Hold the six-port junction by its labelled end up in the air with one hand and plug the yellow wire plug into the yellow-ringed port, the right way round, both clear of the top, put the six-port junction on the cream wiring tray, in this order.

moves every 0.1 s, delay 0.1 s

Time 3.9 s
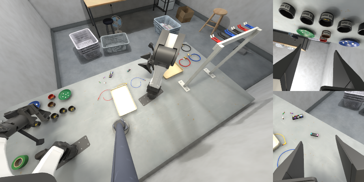C563 R503625383417550524526497596075 L363628282478565573406508465075

hold
R499501499502496498500
R497502496505490495500
R494504494510482491500
R491505491514474488500
R490506489516469486500
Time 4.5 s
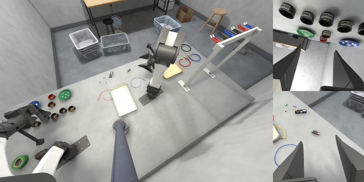C563 R500626381419557512503484599075 L363628282478565573406508465075

R489506488517467486500
R489507489518466488500
R488507489518466489460
R488507489518466490460
R488507489518465491460
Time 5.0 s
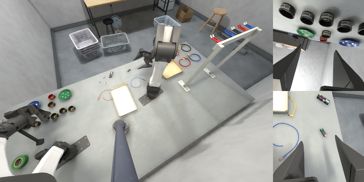C563 R495629375433573488445462575051 L363628282478565573406508465075

R488507489517465492473
R488507488517465493500
R488507487517464494500
R488507487517464495500
R487506487517464495500
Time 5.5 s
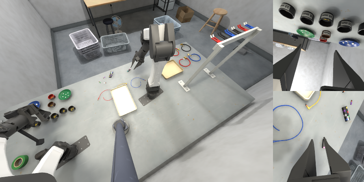C563 R489633368454585475411457517024 L363628282478565573406508465075

R487507487517464496500
R486507487516463497500
R487507487516463497500
R487506486516463497500
R487506486515463498500
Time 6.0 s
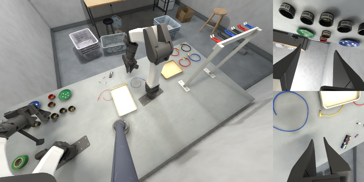C563 R482637362475594477420467450024 L363628282478565573406508465075

R488507485514463498500
R490508484514463497500
R490509484514462497500
R489511484513462498500
R490511486512465498500
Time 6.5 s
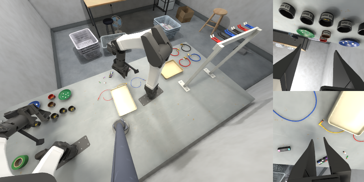C563 R477641355490599489467487407024 L363628282478565573406508465075

R492511487511470498500
R494511490508477499500
R496511492506483499500
R498508495503490500500
R499504498
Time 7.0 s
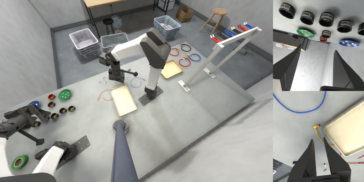C563 R474646350495600499503499400024 L363628282478565573406508465075

R500501499501498500500
R500500500
R500500500500500500493
R502503501500499500500
R504506503500496500500
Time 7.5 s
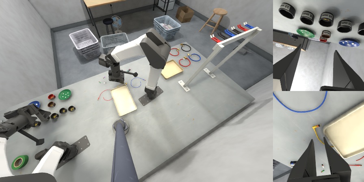C563 R474647350495600500504500400017 L363628282478565573406508465075

R506509504500495500500
R505511504500496500500
R503513503500497500500
R502515502
R501513501
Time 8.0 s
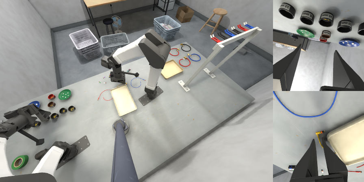C563 R475652352495600499510500401017 L363628282478565573406508465075

hold
hold
R501504500500500500483
R500505500
R500505501
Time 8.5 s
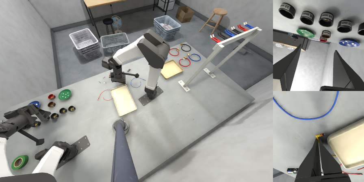C563 R475653351495600499510500401002 L363628282478565573406508465075

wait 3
R501494501498505500500
R501482500495511501500 L501501501499501501500
R500469498492521503500 L505503504496505504500
R498462496489529505500 L509506507492509508500
R498461495486533504500 L514507511488514512500
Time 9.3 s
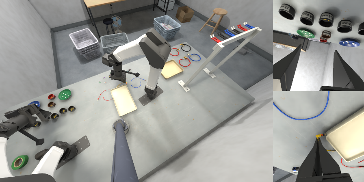C563 R476645350492599492490491401002 L364628284479567571405503469075

R499463495484533503500 L517507514485517515460
R497465495484533501500 L520505517484520518460
R493465494483533500500 L521503520483522520460
R486465493483532499500 L522499522484523521478
R482466492482531498500 L523496523484524522500
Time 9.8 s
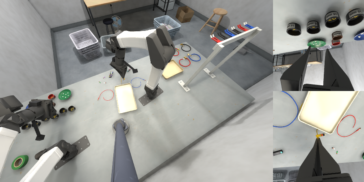C563 R474628347479594473440466427002 L374631292479578560404472503020

R479467492481530497500 L525493524485525523500
R478469493481530497500 L527490525486526524500
R475471494481528496500 L529485526487526525500
R473472494480527496500 L531481526488525526500
R472473494480526495500 L534478527489525526500
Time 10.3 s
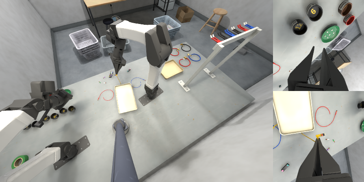C563 R465614344468586460415455473002 L386627303472580552429446545020

R472476494480525494500 L536475528490525527500
R470479496479524494500 L539471529491525527500
R469482496478523494500 L541468529493525528500
R469486496478521493500 L544466527494525528500
R469489497478520493500 L547464525495524528500
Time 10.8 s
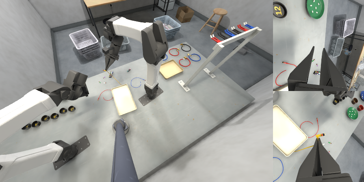C563 R449603342455572447411467530002 L406613318458571557489434574020

R469491498479519493500 L548462524497523527500
R470492498479518493500 L546460523499522527500
R473493498480515493500 L541463521500520525500
R478495499483512493500 L536468519500517521500
R484496499487509495500 L526478516501512515500
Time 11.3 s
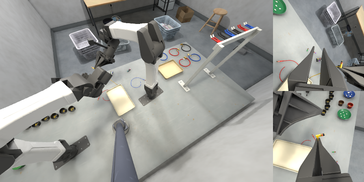C563 R436599341446559439422493562002 L427595329454552571544444570020

R489498498491506497500 L516485514501508510500
R493499498495503499500 L508493509501504506500
R497498499
hold
hold
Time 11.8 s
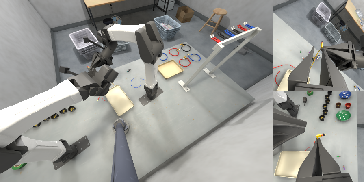C563 R432599341444555438427503568002 L433590333455546576557450565020

L499500507500499501497
L498501513500497502500
L498502515500497502500
L497502512500497501500
L498500507
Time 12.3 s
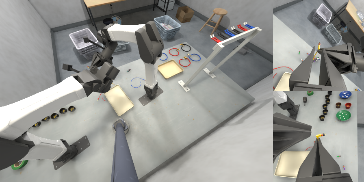C563 R432599341444555438427503568002 L432591337451546574556451567017

L499499504
hold
hold
L498505505
L497510508
L497510507
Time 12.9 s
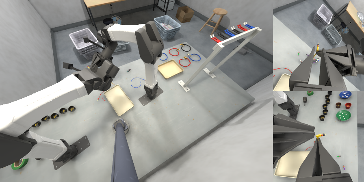C563 R432599341444555438427503568002 L432592339451545574555451567017

hold
hold
R499498499
L500503501499500501483
hold
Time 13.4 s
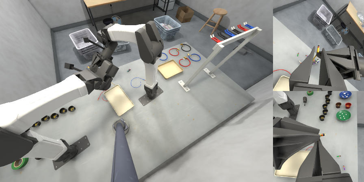C563 R432599341444555438427503568002 L431593340451545574556451567004

hold
hold
hold
hold
R499498499499500501511
hold
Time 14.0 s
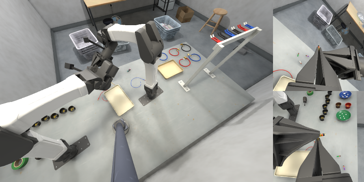C563 R432599341444555438427503568003 L431593340450545574556451567003

hold
hold
R504501503500499500500
R511508512503498499500 L500502501499501499500
R517518523511497495500 L506497499498504494500
R520529534522495490500 L515489495498509485500
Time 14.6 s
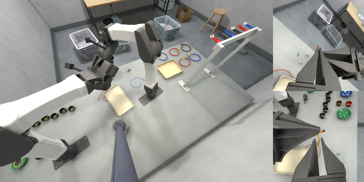C563 R435602345447560440426501567013 L432593340453547575556450566003

R519534537530493486525 L521480492498513477500
R516535534533492485500 L526474488498517472500
R513533531533491484500 L528473487499520471500
R510532529533491483500 L527474486500521473500
R507532526533490483500 L528475487501522475500
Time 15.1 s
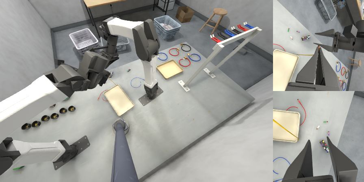C563 R443619361474594477416490553038 L444583335500561579548430553003

R505532524533490484500 L525476488501522477500
R503533523532490483500 L521478490502520479500
R503535521532490482500 L519482491503518483500
R502537519530490483500 L514488493503514488500
R503536516526491484500 L508494496
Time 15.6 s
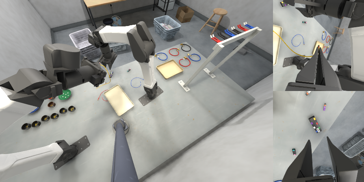C563 R446635372503596529406493532038 L455574331544552573537415537003

R502531512520494488500 L502497498501503498500
R501525508513496492500
R500517504507498495500
R500510501 L500499500
hold
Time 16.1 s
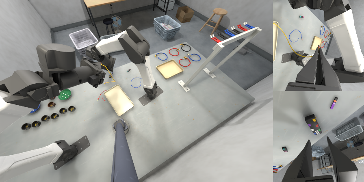C563 R446645376512587548403500526038 L456574330547551572537414536003

hold
R500502500
hold
hold
hold
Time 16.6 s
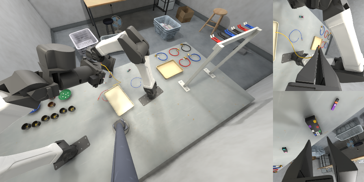C563 R446645376513587548403500526038 L456574330547551573537414536003

hold
hold
hold
hold
hold
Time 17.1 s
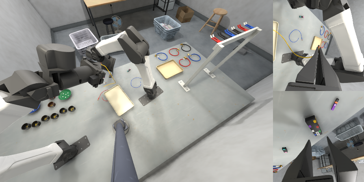C563 R446645376513587548403500526038 L456574330547551573537414536003

hold
hold
hold
hold
hold
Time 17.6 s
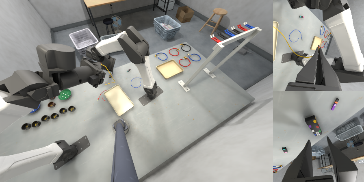C563 R446645376513587548403500526038 L456574330547551573537414536003

hold
hold
hold
hold
hold
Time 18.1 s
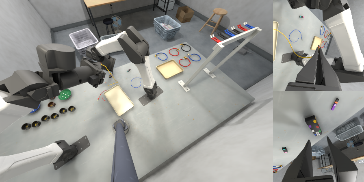C563 R446645376513587548403500526038 L456574330547551573537414536003

hold
hold
hold
hold
hold
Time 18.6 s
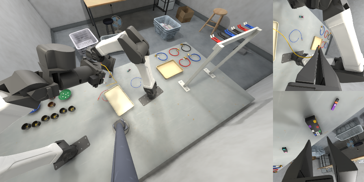C563 R446645376513587548403500526038 L456574330547551573537414536003

hold
hold
R501505503500496500500
R502509507500493500500
R503513507500492500500
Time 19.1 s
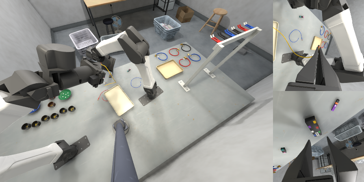C563 R446647377510587549402500521038 L456574330547551573537414536003

R503513507500494500500
R502514505
R500513503
R500511501
hold
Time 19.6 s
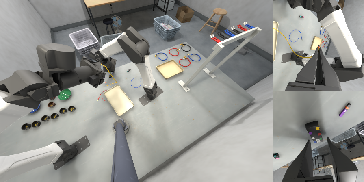C563 R447653379507586550401499516038 L456574330547551573537414536003

R501505500499499499462
hold
R500505500
hold
hold
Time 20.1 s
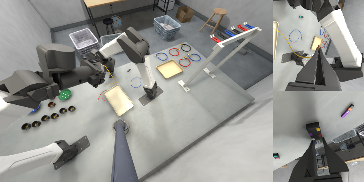C563 R447653379508587549401501515020 L456574330547551573537414536003

hold
R498492499499498501500
R496477496497495503500
R492457489493487506500 L496501497500499500500
R486443481490478509500 L491503494
R483437475490470512500 L486504490500498500500
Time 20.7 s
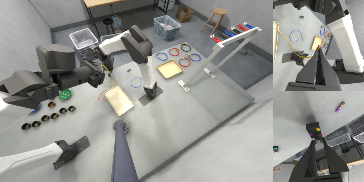C563 R445643376499590543400497503020 L455574329546551573537415536003

R484439471490467513500 L484505487500497500500
R485444468492465514500 L481506486500497500500
R483448467494464514500 L480507486499496500500
R484452468496464515500 L481507487499496500500
R484452467498464517500 L482507487499497500500
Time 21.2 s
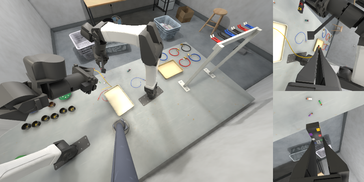C563 R436614360456589515422470446020 L446577323542551575535415539003

R486454467500465518500 L482508488499497500500
R486455466502465519500 L483507489
R486456465503466520500 L487506491500498500500
R487458464504467521500 L490505493
R489462465504471520500 L494503496
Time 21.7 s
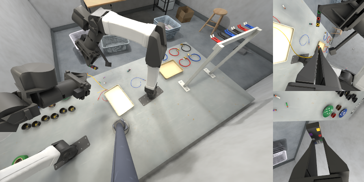C563 R429594344431571483476456413020 L439580318540552576533415541003

R492467468504475517500
R495474474503483513500
R497481481502490509500 L499500499
R499488488
R499494495501498502500
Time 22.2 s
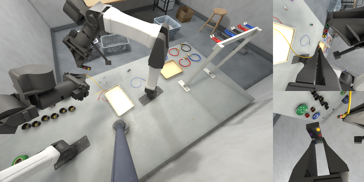C563 R426583332426559467508458409020 L438580318539552576533415541003

hold
R500497499
hold
hold
hold
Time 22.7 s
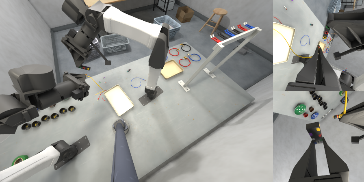C563 R426583332426558467508459409020 L438580318539552576533415541003

hold
hold
hold
hold
hold
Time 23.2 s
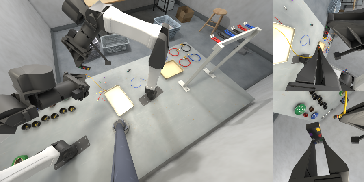C563 R426583332426558467508459409020 L438580318539552576533415541003

hold
L500499506500499499500
L500498512501498497500
L501497514502499496500
L501496512502499496500
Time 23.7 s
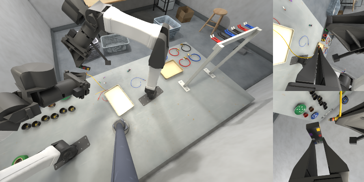C563 R426583332426558467508459409020 L438580321540550577530414540003

hold
hold
L500499501501500500500
hold
hold
